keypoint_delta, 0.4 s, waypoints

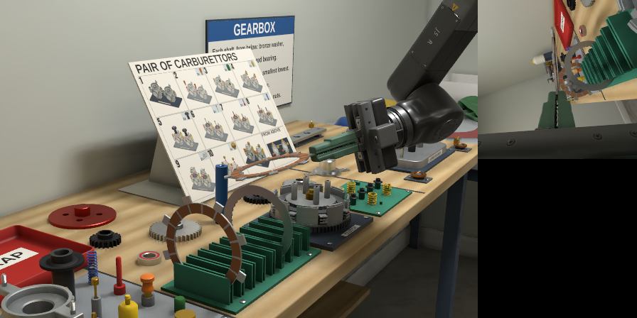R 125 235 929, -88 19 -43, 25 96 -10, 2. Base. Camera 394, 0 26 97, 100 -1 0

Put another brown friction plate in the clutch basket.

R560538499477484598469476600
